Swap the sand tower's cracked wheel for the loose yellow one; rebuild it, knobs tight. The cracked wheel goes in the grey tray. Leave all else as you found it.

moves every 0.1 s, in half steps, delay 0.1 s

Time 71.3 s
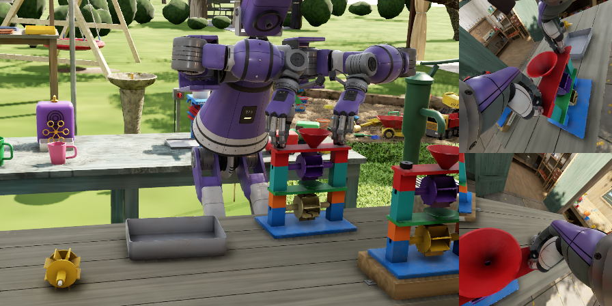C514 R542601681500600500464500407018t516529624i524562625m506564625r490540562e475546703 L585601696500600500535500594019t514472624i525437626m506437625r490460563e642555776

R498500500500428500500i498491497r500500497 L498500500500428500500t503487497
R500500500500418500500t500518494i498492497 L500500500500418500500t504485496i498510497m500506498r500500497
R500500500500412500500m499492497r500501497 L500500500500412500500t504483495
R498500500500408500500 L500500500500408500500t504481494i498511496m500507497r500499497e453480438
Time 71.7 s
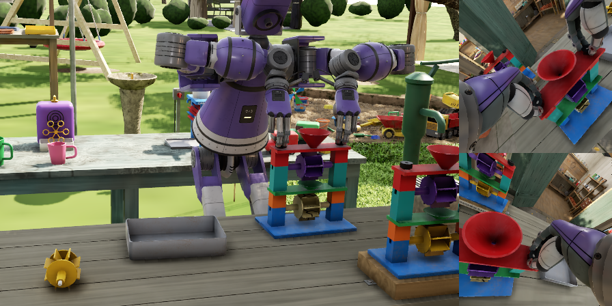C514 R542601681500600500515500401018t516529624i524561625m507563625r490540559e461548705 L585601696499600500483500599019t514472624i524437626m506438625r490460559e638553768

R498500498500408500500 L498500500500410498500
R498500498500412498500t499518495r500501499 L498500500500412498500t504481494r500499498
R498500498500422498500t499513496i499494498m500494497e468518511 L498500498502422500500t503486496i498509497m499505498e446488445
R500500498500434498500t500505499i500498499m500498499 L500500498502432500500t501495499i499503499m500502499r500500501e452474458
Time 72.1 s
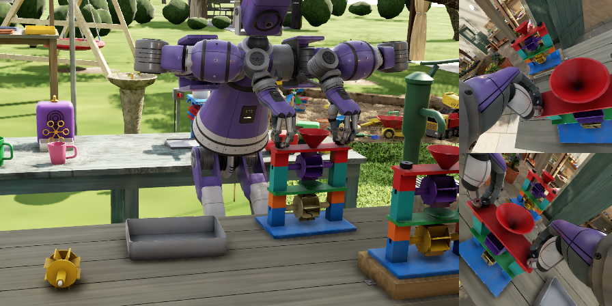C514 R542601681500600500570500429018t516529624i524562625m506564625r490542557e449552708 L585601696500600499429500570019t514472624i525438625m507438625r490459557e628550756

R500500498500446498500t500499500i500501500m500501500r500499501 L500500500502444500500t500501500i500499500m500499500e456464469
R500498498500460498500t500499500i500501500m500501500 L500500500500460498500t500501500i500498500m500498500e467466481
R500500500500476500500t500499500i500502500m500502500 L500500500500476498500t500501500i500498500m500498500
R500500500500494500500t499498500i500502500m500503500 L500500500500496500500t501502500i500498500m500498500
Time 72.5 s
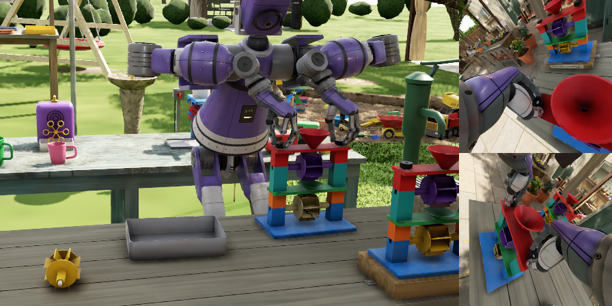C514 R542601681500600500591500458022t517527625i524563625m506565625r490541557e447554709 L585601696500600500409500541023t513474624i524436625m506436625r490459558e621544751

R500498498500512500500t499495500i500507500m500506500r500500501 L500498500500512500500t501505500i500493500m500494500r500501501
R500500500500530500500t498491499i500509500m500507500r500500504 L502500500500530500500t501508500i500491500m500492500r500501504e521494520
R502500502500546500500t498494500m500506500r500499506 L500500500500544500500t501505500m500493500r500501506
R502500502500560500500t499498500i500504500r500499506 L500500500500560500500t501502500i499497500r500500506
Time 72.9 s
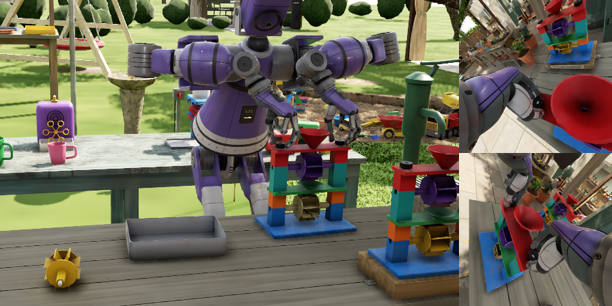C514 R542601681500600500585500447036t516520624i524571625m506572625r490541560e448553709 L585601696500600500414500552037t514480624i524428625m506429625r490460560e624543754

R500502500502572500500r500500504e528480490 L500500500502572500500
R502500500502582500500 L502500500500582500500r500500502
R502498500500588500500t500504500i500498500m500498500r500500502 L502500500500588502500t500496500i500503500m500502501
R502500500500590500500t500505500i500496500m500496500r500500501e576482479 L502500502500590502500t500494500i500505500m500504501r500500501
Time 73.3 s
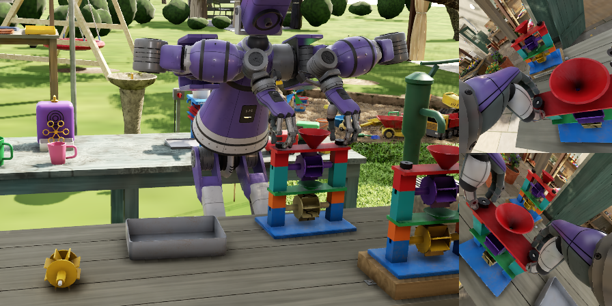C514 R542601681500600500546500411039t515520624i524574625m506574625r490540565e456549706 L585601696500600500452500588039t515481624i524426625m506427625r490460565e635546765

R500500500500590500500t500505500i500496500m500496500 L500498500500590500500i500505500m500505500
R500500500500586502500t500504500i500496500m500496500 L500500500500584500500t500496500i500505500m500506500
R500500500500580502500t500504500i500496500m500496500e579492488 L500500498500578502500t500496500i500505500m500506500
R502502500502570502500t499504500i500496500m500496500e568484494 L502500498500568502500t500496500i500505500m500505500
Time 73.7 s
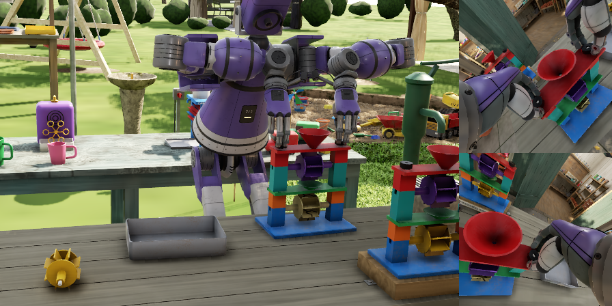C514 R542601681500600500486500401028t516526624i524568625m506569625r490540566e472547703 L585601696501600500512499599027t515474624i524433626m506433626r490460566e641550775

R500502502502556500500t499504500i500496500m500496500 L502500500500556502500t500496500i500506500m500506500
R500500500500540500500t500499500i500495500m500496500 L500500500498540500500t500498499i500502499m500502499
R500500500500522500500i500495500m501500500e524498500 L500500500498524500500t500491498i499505498m500504498r500500498
R500500502500504500500t501507498i499498499m500498499r500500499 L500500502500504500500t500484495i499508497m500507496r500500497
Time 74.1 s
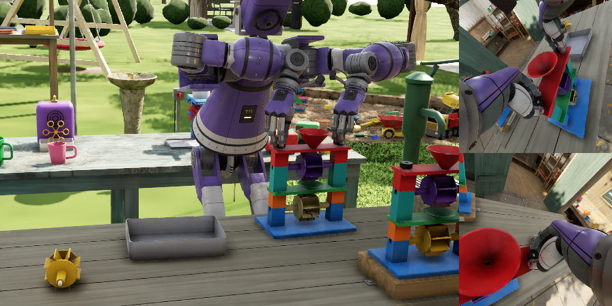C514 R542601681500600500452500412023t514527625i524564626m506565626r490540566e480545702 L585601696500600499546500589022t516473624i524435626m506436626r490460566e642553776

R500500502500488500500t501515496i499496498m500494497r500500497 L500500502500488500500t500481494i499509497m500508496r500500497
R500500502500470500500i499495498 L500500500500470500500i499510497r500500497e496488497
R500500500500454500500m500494498r500500497 L500500500500456500500m499509497r500500497
R500500500500440500500t500511497r500500497e446498506 L500500500500440500500t501483495r500500497
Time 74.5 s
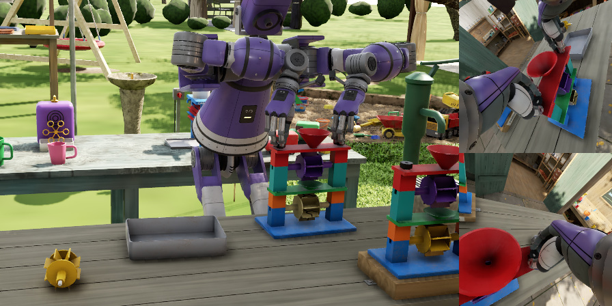C514 R542601681500600500463500407019t515530624i524564625m506565625r490540563e475545703 L585601696500600500534500594019t515471624i525436625m507436625r490460562e642551776

R500500500500428500500t500512497i499494498r500500497 L500500500502428500500r500500497
R500500500500418500500t500511497r500500497 L500500500502418500500
R498500500500412500500t500513496r500501497e418512518 L500500500500412500500t503483495m500510496r500499497e462476447
R498500498500408500500t500515495i499493498m500493497 L500500500500408500500
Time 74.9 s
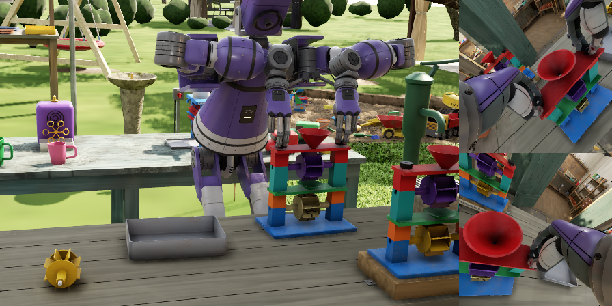C514 R542601681500600500515500401019t515530624i524563625m506565625r490540559e461546705 L585601696500600500484500599019t514471624i525437625m506436625r490460559e637547769

R500500498500410498500t501517495m500492497r500501498 L500500500500408500500
R500500498500416498500i499492498r500501498 L500500498500414500500r500499499e445486439
R500500498500422498500t500517495 L500500498500422500500
R500498498500432500500r500501499e474510510 L500500500500434500500
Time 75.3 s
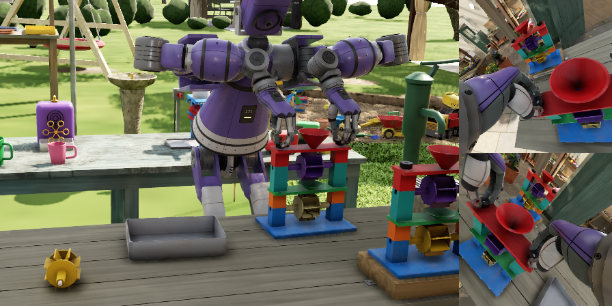C514 R542601681500600500570500429019t515530624i524563625m507565625r490542557e449551708 L585601696500600500429500570019t515471624i524437625m506436625r490458556e627544757

R500500498500444500500t500513496i499495498m499494498 L500500500500444500500t502486496i498506498m500507497r500499500e461486468
R500500498500460500500t500504499i500498499m500498499 L500500500502460500500t501495499i499502499m500502499r500499500e465480476
R500500500500476498500t500499500i500501500m500501500r500499501 L500500500502476500500t500501500i500499500m500499500r500501500e478480488
R500500500500488498500t500499500i500501500 L500500500500488500500t500501500m500499500r500501500
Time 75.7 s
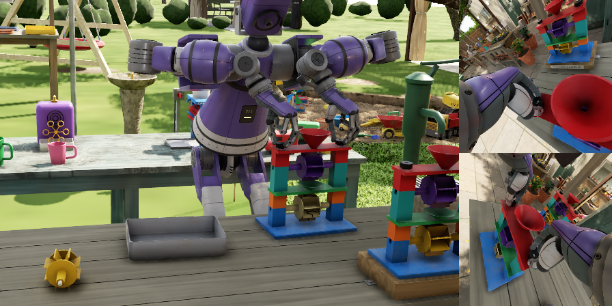C514 R542601681500600500590500457020t515529624i524563625m506565625r490542556e448552709 L585601696500600500409500541021t514472624i524436625m507436625r490457556e620541752

Rt500499500i500502500m500502500 Lt500502500i500498500m500498500
Rt500498500i500503500m500503500 Lt500502500i500498500m500498500
Rt500494500i500506500m500506500r500500501 Lt501505500i500494500m500494500r500500502
R500500500t500492500i500507500m500506500r500499505 Lt501506500i500492500m500493500r500501505
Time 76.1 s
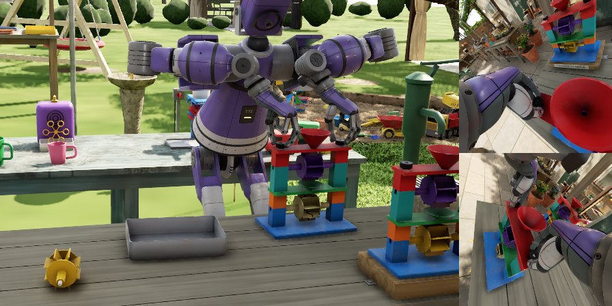C514 R542601681501600500592499461026t515527624i524566625m506568625r490541557e447552709 L585601696500600500407500538026t514474624i524434625m507433625r490458556e620541752

Rt500494500i500506500r500499506 Lr500501505
Rr500499506 L500500500500502500500r500501506
R500500500500508502500r500500504 L500500500500508500500i499499500r500501505
R500500500500518502500 L500500500500518500500
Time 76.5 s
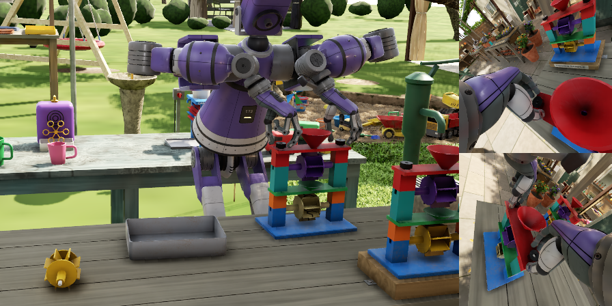C514 R542601681501600500592500460038t515520624i524573625m506574625r490540564e447552709 L585601696500600500408500539038t515480624i524426625m507427625r490460563e620541752

R500500500500532500500r500500502 L500500500500532500500r500500502
R500500500500544500500r500500501 L500500500500546500500
R500500500500558500500 L500500500500560500500e541498539
R502500500500572500500 L502500500500572500500
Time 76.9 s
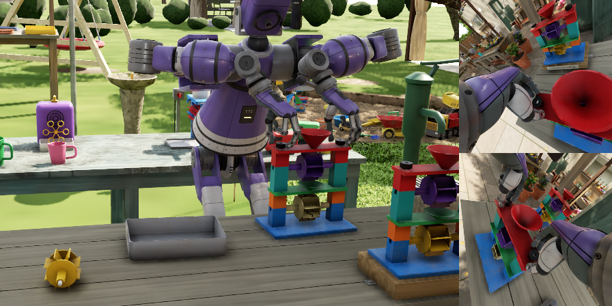C514 R542601681500600500579500438039t515520624i524573625m506574625r490540566e449550708 L585601696500600500421500561038t515480624i523426625m507427625r490460566e626541757

R502500500500580500500e545474487 L502500500500580500500
R502500500500588500500t500503500i499498500m500497500 L502500500500588500500t500497500i500502500m500504500
R502500500500590500500t500505500i499496500m500496500 L500500500500590500500t500495500i500504500m500505500e553522563
R500500500500588500500m500496500 L500500502500588502500m500505500
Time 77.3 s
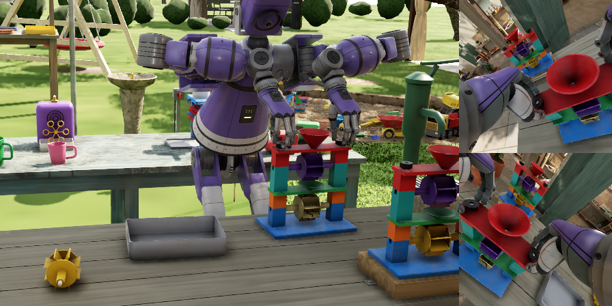C514 R542601681500600500532500405036t515521624i524572625m506572625r490540566e460546705 L585601696501600500468500595035t515478624i523427625m507429625r490460566e636544769

R500500500500582502500t500504500i500497500m500496500 L500500500500582502500t500496500i500504500m500505500e531518545
R500500500500576502500t500503500i500497500m500496500 L502500498500578502500t500497500i500504500m500505500
R500502500502566500500t500503500i500497500m500496500e564492494 L502500498500566502500t500497500i500504500m500505500
R500502502502554500500t500503500i500497500m500496500 L500500500500554502500t500496500i500504500m499500500
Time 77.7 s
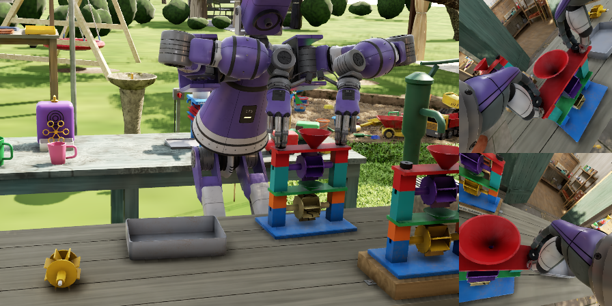C514 R542601681500600500476500403026t515526624i523568625m506567625r490540566e474544703 L585601696500600500524500597025t515474624i523433625m507434626r490460566e641548776

R500500502500538500500t500504500i500497500m500496500 L498500502500538500500t500496500i500499500
R500500502500520502500i500497500m500501500e520490501 L498498502498522500500t500499500i500499500m500502499
R500500500500502500500t499500500i500501500m500499499e505480505 L500500500500502500500t500493498i500503499m500507498r500500499
R500500500500486500500t500507498i500498499m500495498r500500499e489478506 L500500500500486500500t501488496i499506498m500509497r500500497
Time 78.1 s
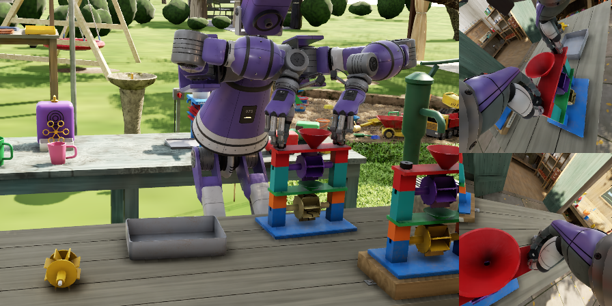C514 R542601681500600500454500411023t515528624i524566625m507566626r490540566e479542703 L585601696500600500546501589023t515472625i524433625m506435625r490460566e642550777

R500500500500468500500t501512497i499495499m499492498r500500497 L500500500500468500500t500491497i500504499m500506498
R500500500500454500500t501512497 L500500500500454500500t501490498i500503500m500507498r500500497e493478495
R500500500500440500500t501512497i499494499r500500497 L500500500500440500500t501489497i500504499m500508497r500500497
R500500500500428500500t500513496m500493497r500500497 L500500500500426498500i499504499
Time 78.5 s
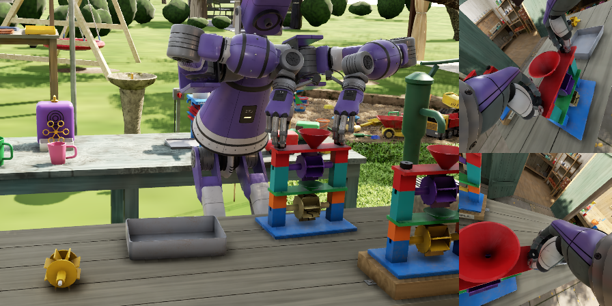C514 R542601681500600500478500402020t516529624i523565625m506564625r490540563e471541704 L585601696500600500522500597020t515471624i524436625m506435625r490460562e641546775

R500500500500420500500i500494498r500500497 L500500500500418500500t501488497r500500497
R500500500500414500500r500500497 L500500500500412500500e461474449
R500500500500410500500t500514496i499494498r500501497 L500500500500408500500t501486496i499505499m499509497r500499497
R500498500500412500500t500515496i499493499m500492498 L498500500500410500500t501488497i500504500m499508498
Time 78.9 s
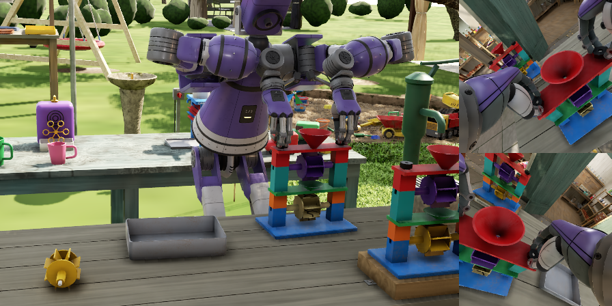C514 R542601681499600500535500406020t516530624i524565625m506564625r490540559e456545707 L585601696500600500465500594020t515471624i523436625m507436625r490460559e634542766

R500498500500416498500i499493498m500492497r500501498 L500500500500414500500t501487496i500504499m499509497r500499498
R500500500500422498500t500511497i499495499m500494498 L500500500502420500500t501490498i500503499m500506498e446488447
R500500500500434500500t500503499i500499499m500498499r500500501 L500500500502434500500t500497499i499501499m500502499r500500501
R500500500500446500500t500499500i500501500m500501500 L500500500500446500500t500501500i499499500m500499500
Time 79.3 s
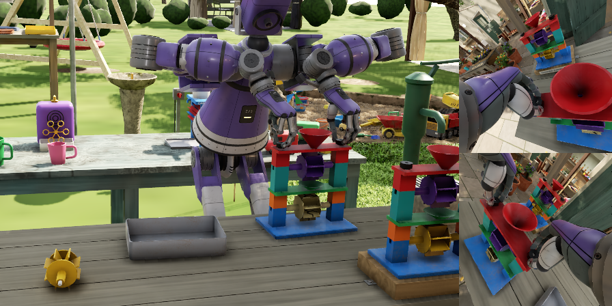C514 R542601681500600500580500440020t516529624i523565625m506564625r490542557e448550709 L585601696500600500419500558020t515471624i524436625m506436626r490459557e623540755

R502500500500462500500t500499500i500501500m500502500e496502501 L500502500500464500500t500501500i500498500m500499500
R500500502500478500500t500499500i500502500m500502500 L500500500500480500500t500501500i500498500m500498500
R500500500500496500500t500498500i500503500m500503500 L500500502500496500500t501502500i500497500m500498500
R500500500500514500500t499493500i500507500m500507500r500499501 L500502500500514500500t501506500i500494500m500493499r500501502
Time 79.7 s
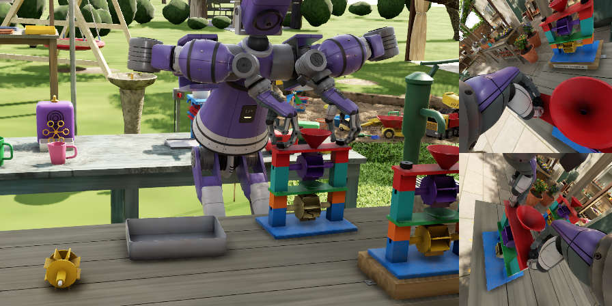C514 R542601681500600500592500461025t516527624i523567625m506567625r490541559e448550709 L585601696500600500408500538024t515473624i523434625m506433626r490459558e620540752

R500500500500532500500i500505500r500499504 L500500500500532500500t500507500i500493500m500493499r500501504
R500500502500546500500r500499505 L500500500500548500500m500495500r500501506
R500500502500560500500i500501500r500500505 L500500500500562500500r500500505e541498539
R500500500500572502500t500499500 L500500500500572500500
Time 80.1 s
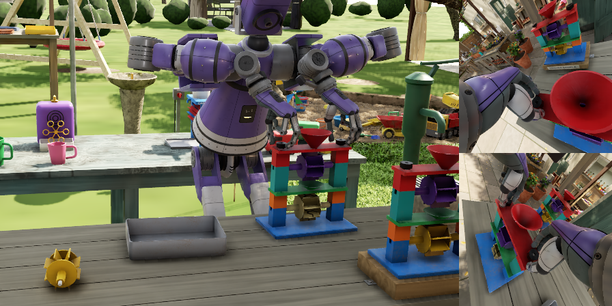C514 R542601681500600500579500439037t515521624i523573625m506573625r490540563e449548709 L585601696500600500420500561038t515480624i523427625m506426625r490460563e626540757

R502498500500582500500r500500502 L500498500500580500500i500500501r500500502
R502500500500588500500t500504500i500498500m501496500e561474483 L502498500500588502500t500496500i500502501m500504500
R502500500500590500500t500505500i500496500m501495500r500500501 L502500500500592502500t500495500i500504500m500505500e553520565
R500500500500590502500t500505500m500495500 L502500500500590500500i500506500m500505500
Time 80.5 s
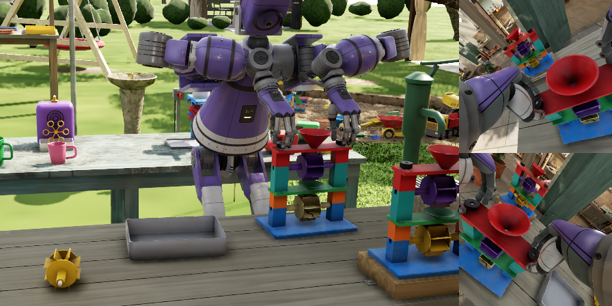C514 R542601681500600500533500406034t515522624i523572625m506571625r490540565e460544706 L585601696500600500467500594035t515478624i523427626m506428626r490460566e636544769

R500500500500584500500t500504500i500496500m500495500 L500498500500584500500t500496500i500506500m500505500
R500502500500578500500t500504500i500496500m500495500 L500500500500578502500t500497500i500505500m500505500
R500502500502566500500t500504500i500496500m500495500e566492494 L500502500500566502500t500497500i500506500m500506500e517516523
R502500500502554502500t500504500i500496500m500494500 L502500498500554502500t500496500i500505500m500501500
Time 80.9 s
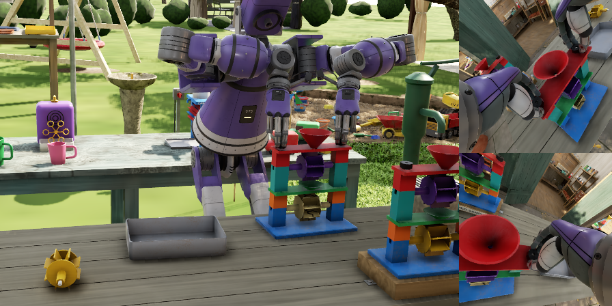C514 R542601681501600500476500403023t515528624i523567625m507565626r490540566e474542704 L585601696500600500524500597024t515474624i523434626m506435626r490460566e641548776

R500500500500538502500t500499500i500496500m500499500 L500500500500538500500t500496500i500501500
R500500502500522500500t501504499i500499500m500497499 L500500500500522500500t500496499i500503499m500503499
R500500502500502500500t502512497i499497499m499494497r500500498 L500500500500504500500t500490497i499506498m500508497r500500497
R500500500500486500500t503517495i499494498m499492496r500500497 L500500500500486500500t500488497
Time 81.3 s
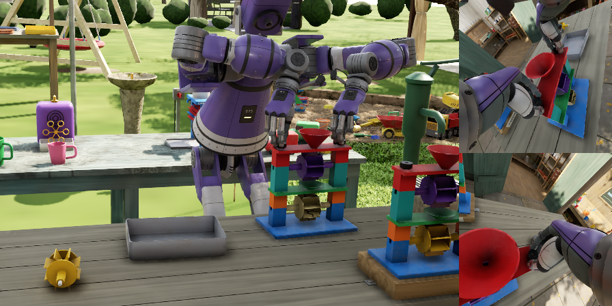C514 R542601681500600500454500411021t514528624i524565626m507564626r490540566e479542703 L585601696500600500546500589021t516472624i524437626m506436626r490460566e642549776

R500500500500468500500t502512497i499495498m500493497r500500497 L500500500500468500500t500487496i499506498m500508497r500500497
R500500500500454500500t502513496i499493498m500493497r500500497 L500500500500454500500r500500497e493480495
R500500500500440500500r500500497 L500500500500440500500
R500498500500428500500r500500497e434502510 L500500500500426500500r500500497
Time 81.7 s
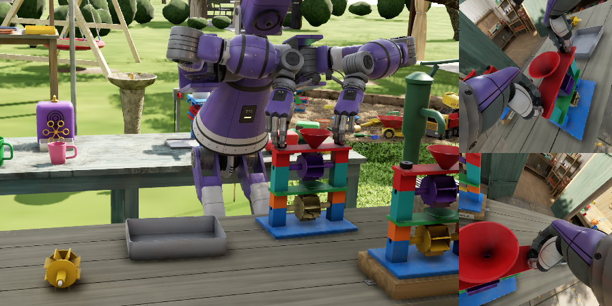C514 R542601681500600500477500403019t516530624i523566625m506563625r490540562e471542704 L585601696500600500523500597019t515472624i524438625m506436625r490460561e641546775

R500498500500418500500i499492498m500493497r500500497 L500500500500416500500
R500500500500414500500t500513496m500492497r500501497 L498500500500412500500t501486496i499506498m500509496r500499497
R500500500500410500500t500514496e424520519 L498500500500410500500t502484495i499507498m500510496e451476440
R500498500500410500500r500501498 L498500500500410500500t502482495i499508498m500511496r500499498
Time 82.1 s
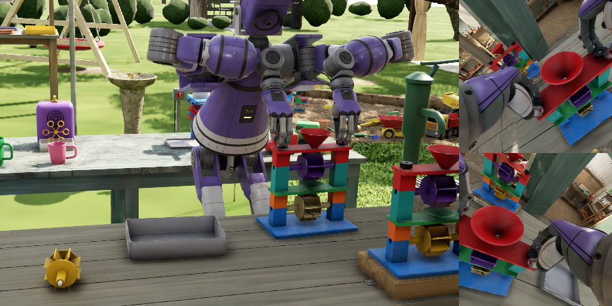C514 R542601681499600500535500406019t516530624i523566625m506562625r490541558e456545707 L585601696499600500465500594019t515472624i524438625m506436625r490459558e634542766

R500498502500414498500 L498500502500414500500r500499499
R500500500500424498500t500515496i499491498r500501499 L498500502502422500500t503482495m499511496r500499499e442488444
R502500500500436500500t501517495m500491497 L498500500502434500500r500499499
R502498500500446500500t500512497i499493499m500494498 L498500500502444500500t502487497i499505498m499508497
